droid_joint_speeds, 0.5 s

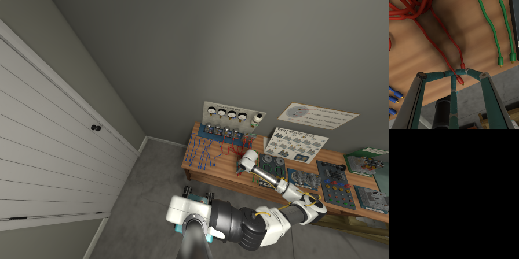R joints 49 64 -82 123 63 -79 -152, 388 -284 38, -9 0 -100, -84 -54 8, 4, tips 0 -8 199, 10 5 201, -5 2 200. Torso joints 535. Base. Camera 39 7 1184, 49 13 -86, 25 -97 -1

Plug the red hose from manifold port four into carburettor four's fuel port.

[0.01, -0.01, 0.01, 0.01, 0.01, -0.01, 0.03, 0.86, 0.000, 0.019, -0.009, -0.023, -0.014, -0.014, 0.025, -0.013, -0.014, 0.000, 0.000, 0.000, 0.000]
